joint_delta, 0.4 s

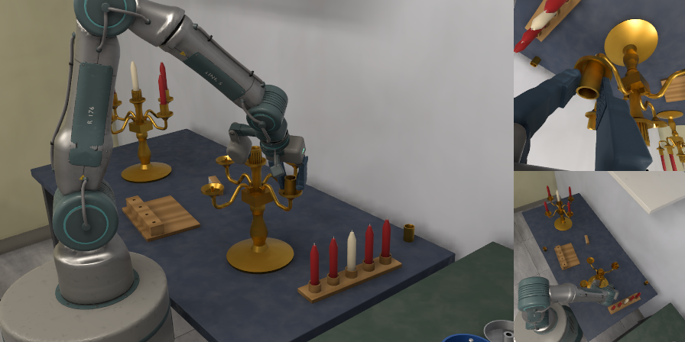R joints 24 7 127 44 37 -87, 489 -89 259, 41 27 -87, -51 86 3, 28. Torso joints 125. Base. Camera -385 -1073 841, 58 72 -39, 77 -64 -5

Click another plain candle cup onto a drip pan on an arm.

R499493495488510517473
